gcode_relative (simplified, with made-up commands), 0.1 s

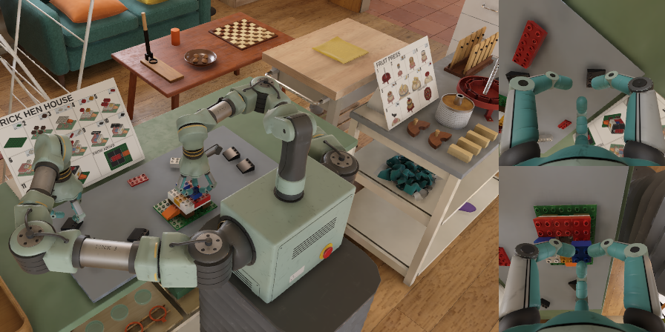R 396 -21 940, 0 -4 -100, -85 53 -2, 23, tips 0 -20 132, 16 9 132, -17 10 132. L 532 317 950, 0 0 -100, 43 90 -1, 32, tips 0 24 132, 21 -12 132, -20 -12 132. Base. Camera -456 632 1965, 53 -54 -65, -68 -73 6

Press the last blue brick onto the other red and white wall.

T1 G91 G1 X0.3 Y-0.7 Z-2.2 A0.0 B0.0 C0.0 S7.7
T2 G91 G1 X0.0 Y0.0 Z0.0 A0.0 B0.0 C0.0 S31.9
